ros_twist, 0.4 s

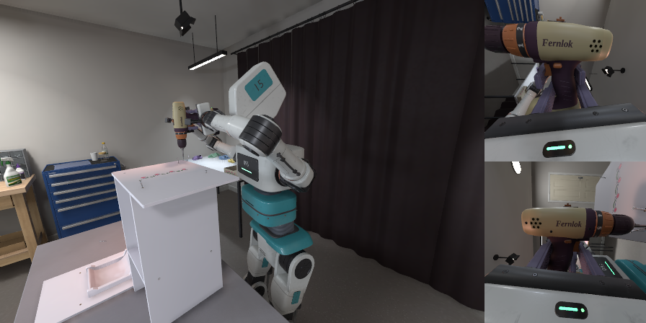R 333 -156 694, -4 100 1, -11 0 -99, 60. L 302 -201 708, 1 -100 7, 19 7 98, 47. Base. Camera 537 785 703, -41 -88 -22, -90 43 -3

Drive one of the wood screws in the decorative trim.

right_twist: {linear: {x: 0.000, y: -0.001, z: -0.004}, angular: {x: -0.01, y: 0.00, z: 0.00}}
right_gripper: {position: 0.090}
left_twist: {linear: {x: -0.001, y: 0.000, z: -0.005}, angular: {x: 0.00, y: 0.00, z: 0.00}}
left_gripper: {position: 0.037}
cmd_vel: {linear: {x: 0.000, y: 0.000}, angular: {z: 0.000}}
